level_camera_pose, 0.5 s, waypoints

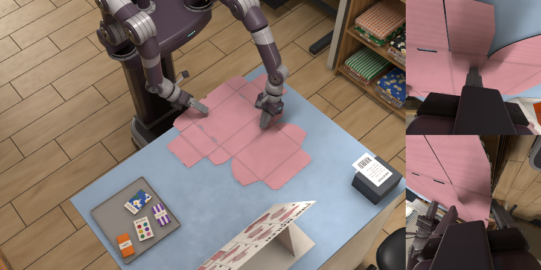R -125 1572 1174, 69 72 -3, -55 55 63, 80. L 125 1565 1078, -23 93 -31, 66 -9 -75, 0. Base. Camera 1584, -6 83 55, 100 7 0
R469893544569572497445555563080 L531891520477593469566491425000 B500500500

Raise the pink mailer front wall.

R469893543569572497445555563080 L531893519477593469565491425000
